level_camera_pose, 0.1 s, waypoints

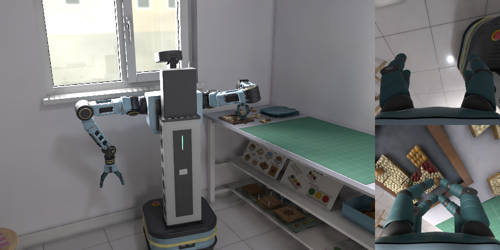R 363 579 2186, 0 100 0, 97 0 -23, 9, tips 19 -14 131, 19 12 131, -19 8 131, -19 -6 131. L -490 908 1875, 0 100 0, 97 0 26, 112, tips 19 66 131, 19 -66 131, -19 -66 131, -19 66 131. Base. Camera 1365, -1 28 96, 100 2 0
R591645797500600500597500477009t500500500i500500500m500500500r500500500 L377727719500600500597500526112t500500500i500500500m500500500r500500500 B500500500

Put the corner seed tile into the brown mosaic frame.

R591640797500600500597500476030t500488500i500511500m500514500r500484500
